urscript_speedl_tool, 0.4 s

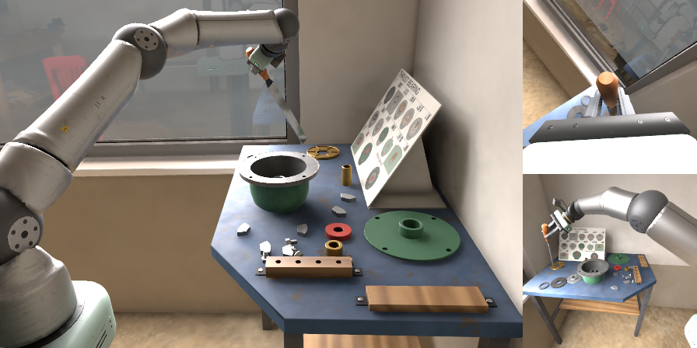R -19 231 1242, -28 53 80, 62 -54 58, 27. Camera 553, -2 41 91, 100 5 0

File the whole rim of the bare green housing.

speedl(in_tool([-0.107, 0.076, 0.024, -0.19, -0.10, 0.10]), a=5)
rq_move(255)
